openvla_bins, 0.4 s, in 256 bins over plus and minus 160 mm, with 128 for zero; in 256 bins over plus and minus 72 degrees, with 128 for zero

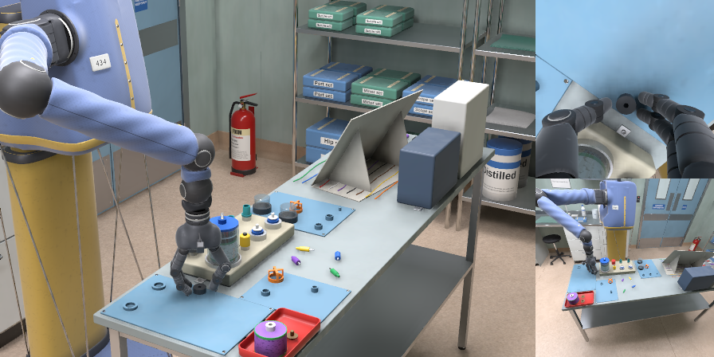R -169 266 2143, 1 92 38, -100 4 -7, 41, tips 0 -33 176, 15 31 178, -15 31 178. Base. Camera 1052, 0 -92 -38

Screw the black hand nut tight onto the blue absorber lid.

128 128 128 128 128 128 55 128 132 128 128 124 128 128 124 128 128 128 128
